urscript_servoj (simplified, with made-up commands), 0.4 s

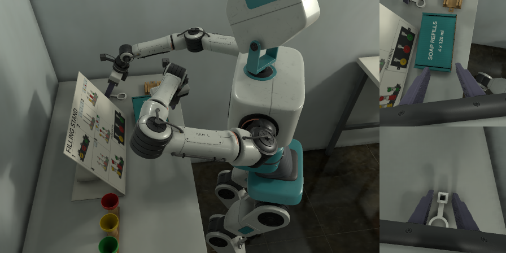R joints 83 22 -97 41 -95 52 17, 748 -243 22, 47 5 -88, 11 -99 0, 44. L joints 116 28 -99 122 -88 62 45, 396 -15 193, 28 -34 -90, -77 -63 0, 60. Torso joints 320. Base. Camera 101 872 1041, 15 -68 -71, -98 -22 0
right: servoj([1.4513, 0.3777, -1.6912, 0.7202, -1.6569, 0.9062, 0.2896])
right: rq_move(168)
left: servoj([2.0160, 0.4902, -1.7271, 2.1252, -1.5291, 1.0849, 0.7933])
left: rq_move(134)
set_torso([0.320])
set_base([0.000, 0.000, 0.0000])

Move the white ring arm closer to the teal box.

right: servoj([1.4497, 0.3785, -1.6917, 0.7207, -1.6579, 0.9040, 0.2896])
right: rq_move(227)
set_base([0.000, 0.000, 0.0002])
